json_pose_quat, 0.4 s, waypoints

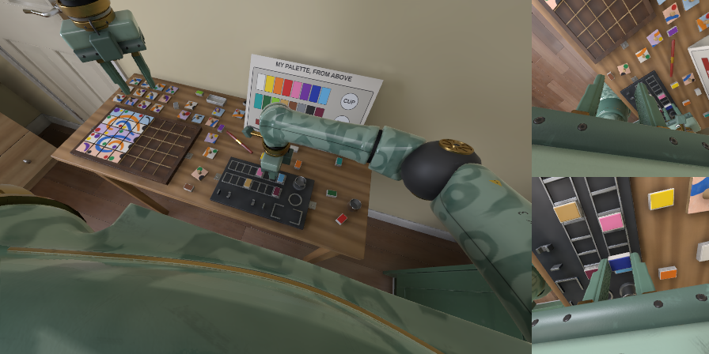R 412 90 55, 0 -1 -100, 100 0 0, 29. L 392 411 297, -1 0 -100, 65 -76 0, 44. Base. Camera 117 21 583, 44 15 -88, 31 -95 0
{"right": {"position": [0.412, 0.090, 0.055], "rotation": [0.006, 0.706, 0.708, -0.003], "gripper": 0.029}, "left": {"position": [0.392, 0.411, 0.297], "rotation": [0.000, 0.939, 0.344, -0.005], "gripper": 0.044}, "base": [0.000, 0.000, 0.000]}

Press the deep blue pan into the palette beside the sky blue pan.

{"right": {"position": [0.412, 0.090, 0.048], "rotation": [0.006, 0.705, 0.709, 0.001], "gripper": 0.000}, "left": {"position": [0.392, 0.410, 0.297]}}
